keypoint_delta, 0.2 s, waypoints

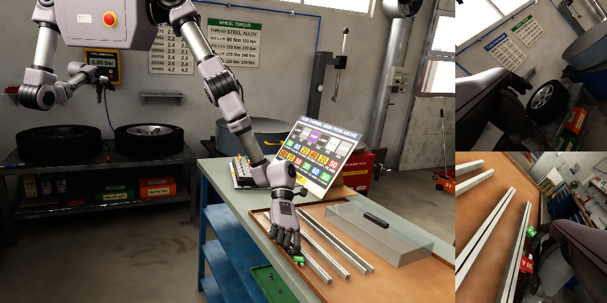R 186 504 715, -15 99 -8, 14 -6 -99, 26, tips 14 18 108, 23 74 109, 5 44 74, -11 40 66, -27 37 60. L -626 198 1539, 0 88 48, -25 46 -85, 96, tips 15 12 123, 26 -105 124, 5 -106 125, -16 -106 122, -40 -102 103. Base. Camera 508, 2 29 96, 100 -5 0

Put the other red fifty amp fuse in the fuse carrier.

R499503501499500498498501507t503504501i500497501m500500501r500500501l500500501 L500499500 B500500500
